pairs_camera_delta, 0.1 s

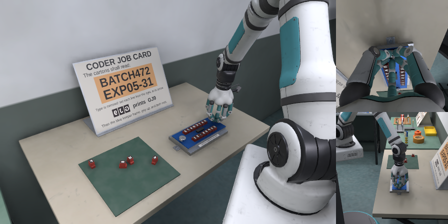R 208 26 1001, -6 83 55, -35 50 -79, 12, tips 0 -13 144, 15 -5 144, 9 12 144, -9 13 145, -14 -5 144. Camera 604, 6 -84 -55

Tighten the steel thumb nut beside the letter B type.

position x=+0 y=+2 z=+1 rotation rx=-1.5 ry=+21.5 rz=+14.1 grip=+3 thumb thumb_x=+0 thumb_y=+22 thumb_z=-16 index index_x=-32 index_y=+10 index_z=-27 middle middle_x=-20 middle_y=-27 middle_z=-27 ring ring_x=+19 ring_y=-27 ring_z=-27 little little_x=+32 little_y=+11 little_z=-27
